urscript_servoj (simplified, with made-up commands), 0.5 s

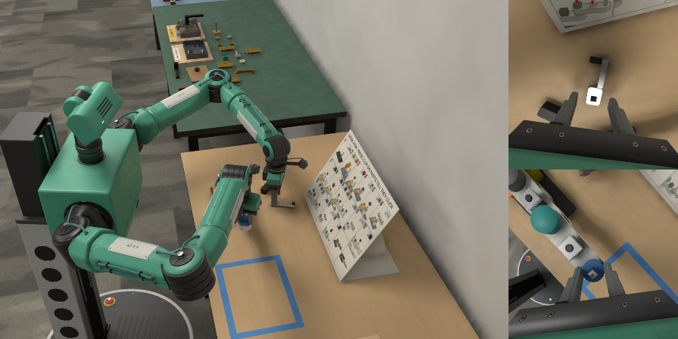R joints 109 32 -95 114 -75 72 9, 496 -26 157, 8 28 -96, 95 -30 -1, 35. L joints 103 45 -108 103 97 -80 48, 587 229 36, 0 0 -100, -14 -99 0, 50. Torso joints 492. Base. Camera 607 -1343 1325, -5 80 -60, 100 5 -1
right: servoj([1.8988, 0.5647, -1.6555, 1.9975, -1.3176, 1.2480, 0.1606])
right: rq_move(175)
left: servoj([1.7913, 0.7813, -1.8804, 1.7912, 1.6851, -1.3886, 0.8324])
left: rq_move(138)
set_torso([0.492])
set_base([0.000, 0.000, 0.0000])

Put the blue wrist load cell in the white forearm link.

right: servoj([1.8990, 0.5645, -1.6547, 1.9972, -1.3164, 1.2495, 0.1605])
right: rq_move(149)
set_base([0.000, 0.000, 0.0001])
